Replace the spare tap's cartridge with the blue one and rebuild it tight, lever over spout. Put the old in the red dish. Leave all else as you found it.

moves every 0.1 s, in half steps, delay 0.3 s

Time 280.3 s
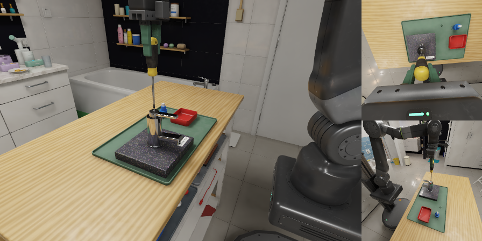C528 R481523390500600500563500577031e569460362

R503498499500618500500
R503498499500618500500
R503498499500618500500
R503498499500618500500
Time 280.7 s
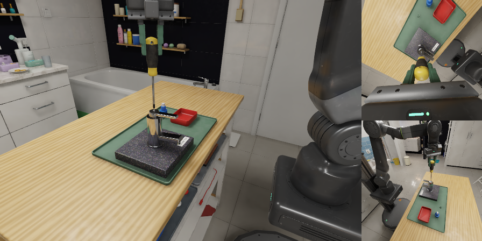C528 R481523390500600500599500512031e569460362

R503498499500620500500
R503498499500620500500
R503498499500618500500
R503498499500618500500
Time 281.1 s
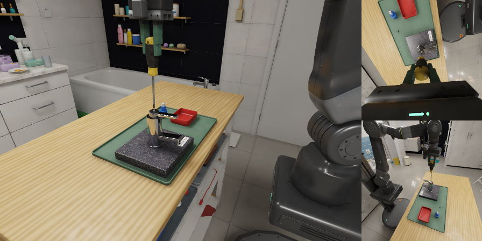C528 R481522390500600500572500430031e569460362

R501498498500618500500
R501498498500618500500
R503498499500620500500
R503498499499620502500
